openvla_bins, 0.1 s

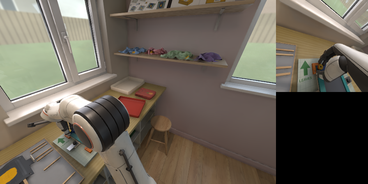R -475 265 730, 0 88 48, -43 -44 79, 30, tips 22 40 177, 34 92 178, 9 92 178, -14 58 94, -30 55 84. Base. Camera 1452, 0 -87 -49

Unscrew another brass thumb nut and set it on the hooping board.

127 128 128 128 155 143 58 128 128 128 128 128 128 128 128 128 128 128 128 128 128 128 128 128 128
